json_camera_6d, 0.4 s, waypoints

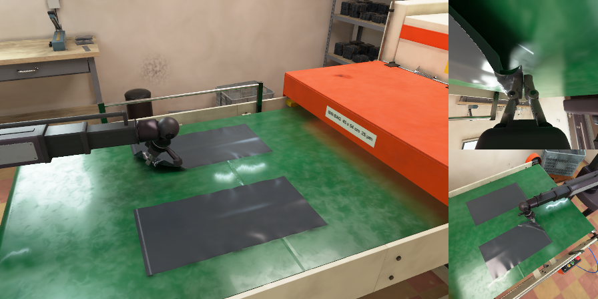R -275 43 1240, -46 59 66, -42 52 -75, 2. Camera 1530, 0 -86 -51
{"arm": {"position": [-0.275, 0.043, 1.240], "rotation": [0.782, 0.623, -0.004, -0.417, 0.518, -0.747], "gripper": 0.002}}

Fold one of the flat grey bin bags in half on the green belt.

{"arm": {"position": [-0.266, 0.020, 1.246], "rotation": [0.743, 0.662, 0.101, -0.457, 0.612, -0.645], "gripper": 0.004}}
